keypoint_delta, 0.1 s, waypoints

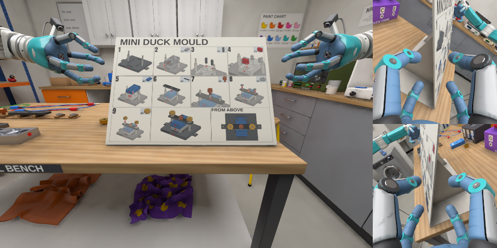R 282 -25 401, -97 23 11, 26 92 31, 56, tips 0 -35 123, 34 0 123, 0 34 123, -34 0 123. L -242 -21 399, 96 23 15, 26 -94 -23, 56, tips 0 35 123, 35 0 123, 0 -35 123, -35 0 123. Base. Head 0 20. Camera 171, 0 34 94, 100 0 0

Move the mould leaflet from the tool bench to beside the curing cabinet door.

R501505499499489506499500501t500500500i500500500m500500500r500500500 L499505503499499495504490497t500500500i501500500m500500500r500500500 B500500500 E497500
